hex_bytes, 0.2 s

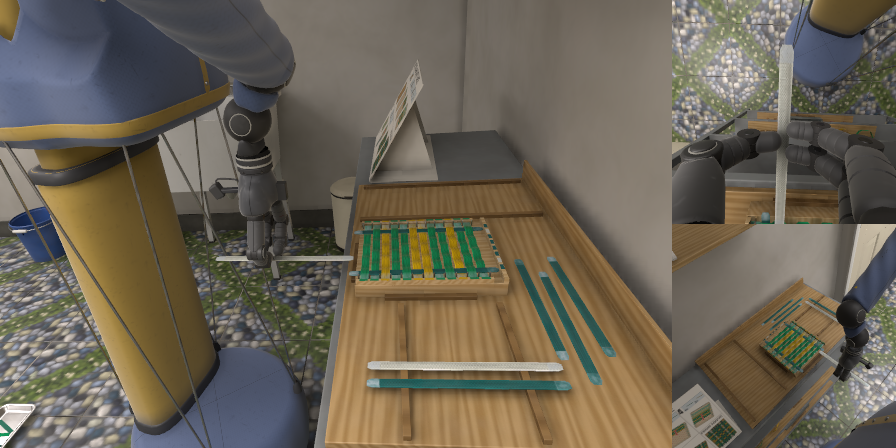R -164 438 726, -2 100 0, 12 0 99, 4, tips 0 -14 158, 15 12 160, -15 13 160. Base. Camera 499, -4 46 89, 100 9 0

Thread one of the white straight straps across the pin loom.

7B48008567F7807806FFF800800800800800800800800800800800800
